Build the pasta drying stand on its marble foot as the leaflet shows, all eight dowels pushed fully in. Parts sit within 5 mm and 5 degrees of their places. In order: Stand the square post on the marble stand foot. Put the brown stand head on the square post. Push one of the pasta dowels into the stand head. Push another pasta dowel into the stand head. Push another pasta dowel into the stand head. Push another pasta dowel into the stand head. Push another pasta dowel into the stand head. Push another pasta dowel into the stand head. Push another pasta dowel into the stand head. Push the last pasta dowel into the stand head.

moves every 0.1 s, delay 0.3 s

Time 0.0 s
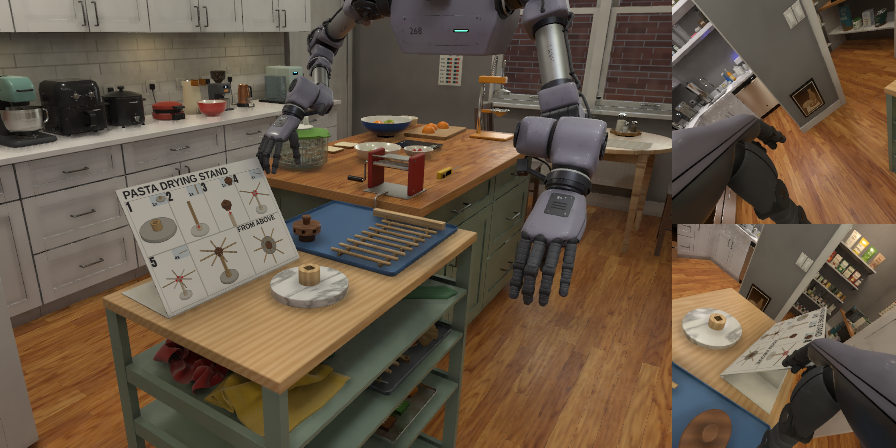C519 R462588619500600500442500419096t515488623i526605624m505606625r484606622l460602603e487508714 L575587435500600500558500581096t515512623i526395624m505394625r484394622l460398603e618548530

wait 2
Lr501511501l500502501
Lr504542494l505524507
Lr505563467l511553495
Lr503551447l512560467
Lr501523457l507539453
Lr500504479l502511465
Lr500501493l499499485
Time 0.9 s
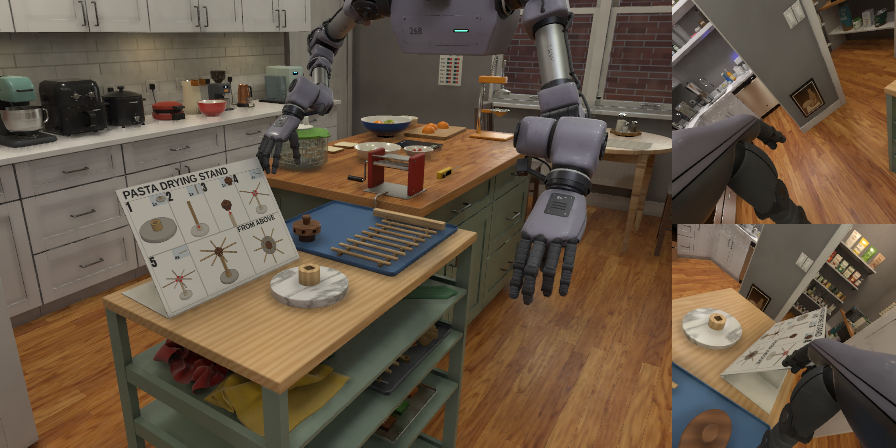C519 R462588619500600500442500419096t515488623i526605624m505606625r484606622l460602603e487508714 L575587435500600500558500581096t515512623i526395624m505394625r488437614l466425610e618548530

Lr500500495l500499494
R499493495499501501500 L504493503500502500500t500497501i500503501m500504500
R497482486497503502500 L510482506501505500500t500493501i499507501m500507500r500499498
R491473475493503503500 L516471510501509500500t500490501i499510501m500510500
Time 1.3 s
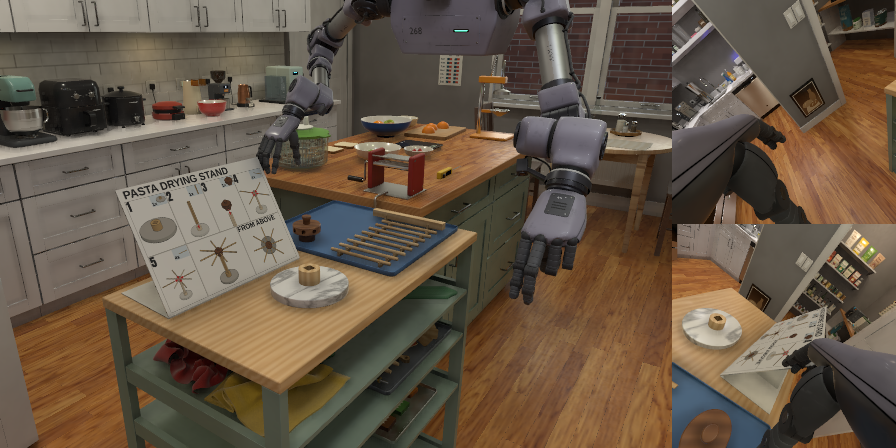C519 R462588619500600500442500419096t515488623i526605624m505606625r484606622l460602603e487508714 L575587435500600500558500581096t515512623i526395624m505394625r489461570l473463563e618548530

R484466466490503506500e490509491 L521462513501512500500t500489501i499510500m500511500
R480464463488503508500e506524491 L522459516502513500500t500490500i499510500m500511500
R481464462486502508500e506528489 L524459516502513499500t500489500i499510500m500511500
R478461462485500508500e500523487 L517465514502511499500t500489500i499510500m500511500
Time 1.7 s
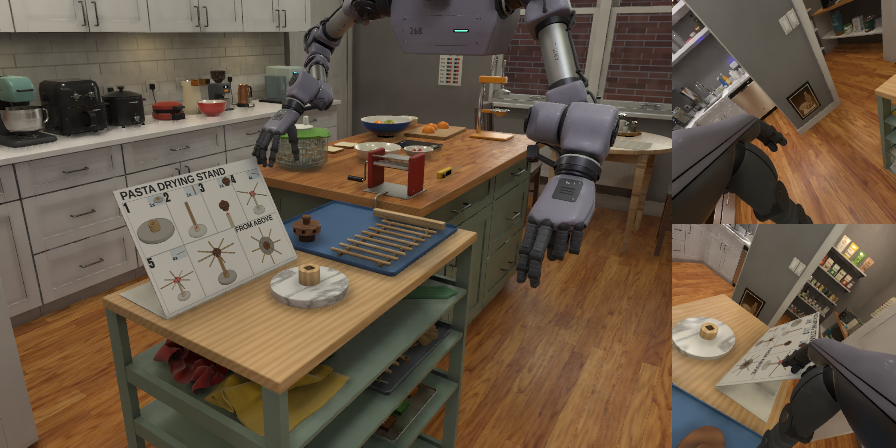C519 R460581613497600495439494421096t515488623i526605624m505606625r484606622l460602603e482506712 L579580438500600500564499577089t515505624i525402626m505401625r489460566l473463560e625547529

R478459464485500508500e499523484 L512473511502508498500t500489500i499510500m500511500
R479458466485500508500 L508484507502505499500t500489500i499510500m500511500
R479457467485500508500 L504493503t500491500i500504500m500505500
R480459470486500507500 Lt500498500i500505500m500505500
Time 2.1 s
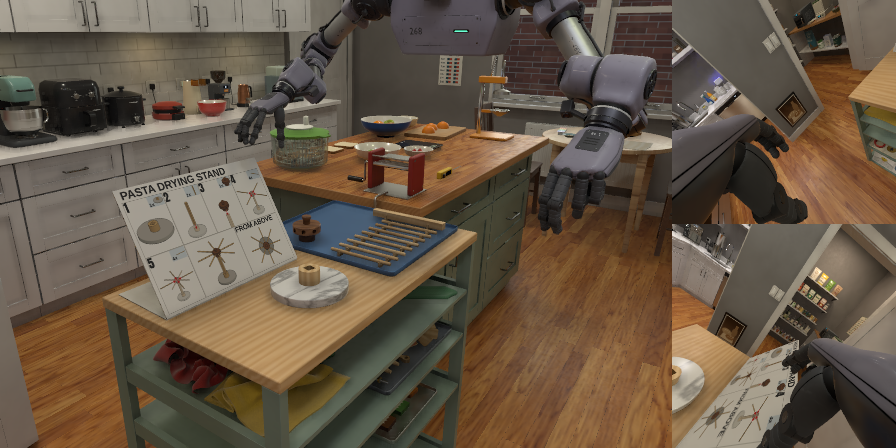C519 R451565596487596476439473425096t515488623i526605624m505606625r484606622l460602603e482516707 L587564444502600502576497565063t515492625i524415626m505415625r489460566l473463560e644539526

R481459472486500506500 Lt500497500
R484466478489500505500 Lt500497499i500504499
R487473483491500505500 Lt501486497i499508498m500507498r500500498l500500498
R493485490494500503500 Lt499500500i500501500m500501500r500501500l500499500
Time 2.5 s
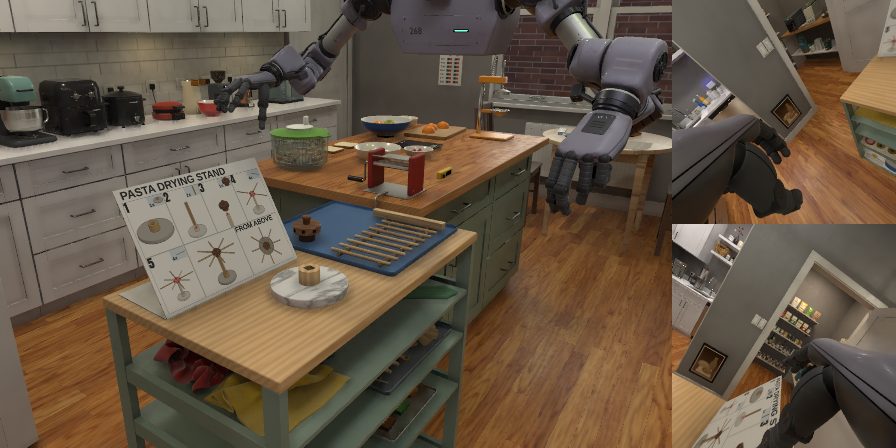C519 R441546581477587456443451434096t515488623i526605624m505606625r484606622l460602603e480525698 L589559446503600503579496561043t515482625i523423626m505424625r489460566l473463560e648535525

R498494496 Lt500502501r500500501l500500501
Lm500497501r500500501l500500501
R500500500
Lt500501500i500499500m500499500
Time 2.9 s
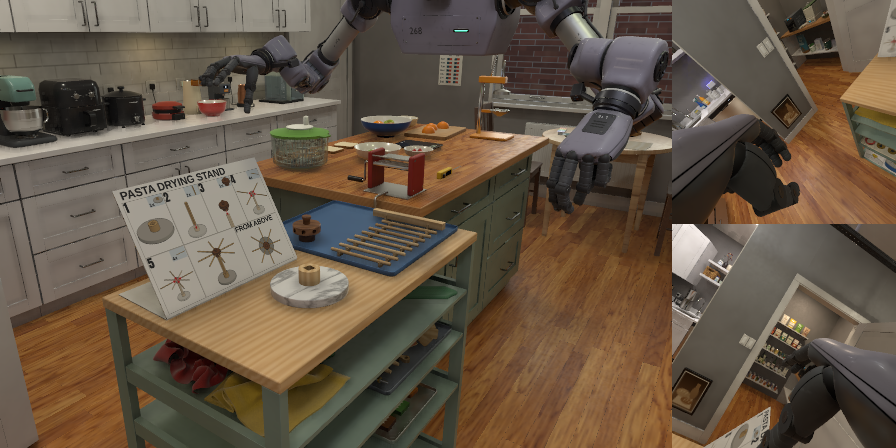C519 R436534573472579445447439441096t515488623i526605624m505606625r484606622l460602603e479532691 L589559446503600503579496561029t516474623i523430624m505430624r489460565l473462559e648535524

hold
B500498501
B499494503
B498489507
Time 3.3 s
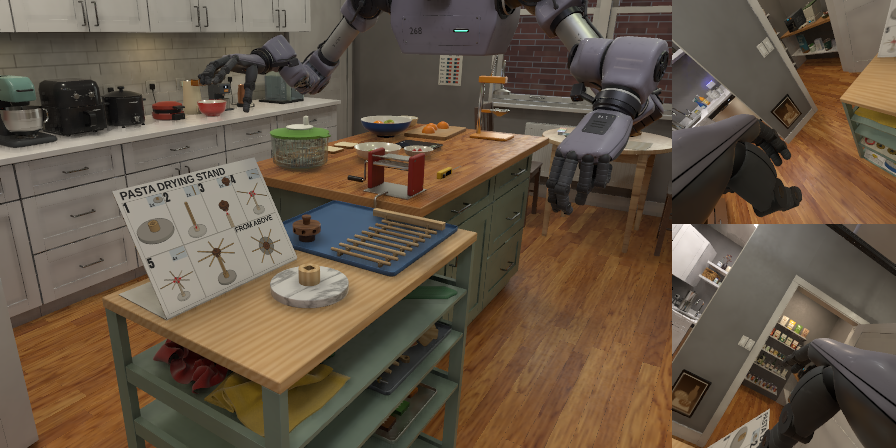C519 R436533572472578444447439441096t515488623i526605624m505606625r484606622l460602603e480532691 L589559446503600503579496561037t515479625i523427626m505427625r489460566l473462560e648535524

B497483511
B497477514
B496471517
B495466520
